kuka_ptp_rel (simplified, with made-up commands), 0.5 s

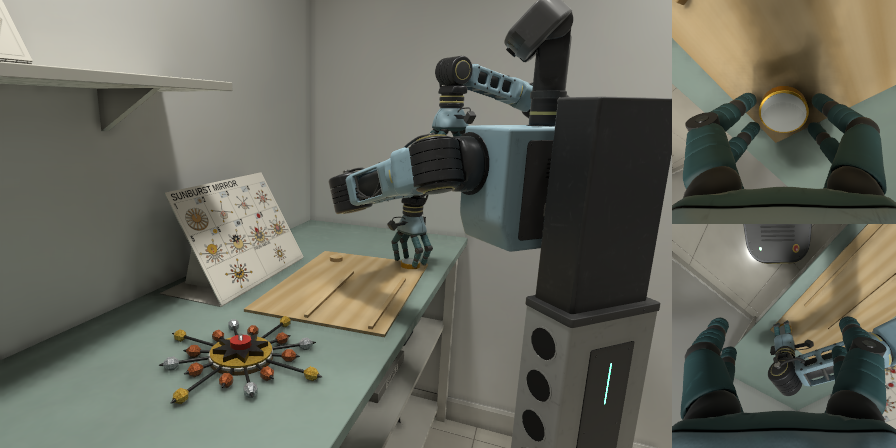R joints 114 10 -77 99 116 -102 5, 323 39 334, 0 0 -100, 0 100 0, 112, tips 19 -66 131, 19 66 131, -19 66 131, -19 -66 131. L joints 69 20 -83 86 -109 89 79, 478 41 32, 0 0 -100, 97 24 0, 57, tips 19 37 131, 19 -37 131, -19 -36 131, -19 37 131. Torso joints 654. Base. Camera -693 732 464, 91 -35 -24, -36 -93 1

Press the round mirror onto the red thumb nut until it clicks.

R: PTP_REL {A1 -0.02, A2 0.00, A3 -0.02, A4 -0.05, A5 -0.02, A6 -0.01, A7 -0.06}
L: PTP_REL {A1 -0.33, A2 -0.14, A3 -0.26, A4 -0.52, A5 -0.27, A6 -0.51, A7 -0.26}
L: GRIP(25.9)
L: SET_thumb({thumb_x -0.3, thumb_y -14.8, thumb_z -1.5})
L: SET_index({index_x 0.0, index_y 19.4, index_z -2.8})
L: SET_middle({middle_x 0.0, middle_y 20.2, middle_z -2.4})
L: SET_ring({ring_x 0.0, ring_y -19.8, ring_z -2.6})
